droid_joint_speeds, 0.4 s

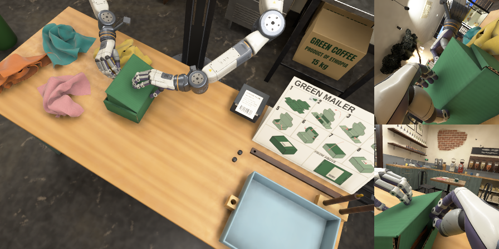R joints -8 62 -26 111 132 18 -45, 520 -298 99, 55 45 -70, 83 -24 50, 0, tips 12 44 121, 22 49 125, 4 51 126, -12 51 122, -27 53 109. L joints 60 6 -88 54 -22 37 56, 565 -187 92, 21 -66 -72, 27 75 -60, 70, tips 15 -5 124, 21 -91 125, 4 -89 125, -13 -85 122, -27 -84 111. Torso joints 754. Base. Camera 1080 -25 884, -43 2 -90, -10 99 7

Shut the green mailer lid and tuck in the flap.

[-0.14, 0.01, 0.16, -0.02, -0.12, -0.09, 0.12, 0.99, 0.000, 0.000, 0.000, 0.000, 0.000, 0.000, 0.000, 0.000, 0.000, 0.000, 0.000, 0.000, 0.000, 0.000, 0.000, 0.19, -0.01, -0.26, 0.12, -0.12, -0.22, 0.24, 0.44, 0.000, 0.006, 0.000, 0.000, 0.000, 0.000, -0.001, 0.003, 0.000, 0.000, 0.000, 0.000, 0.000, 0.004, 0.000, 0.000, 0.000, 0.000, 0.000]
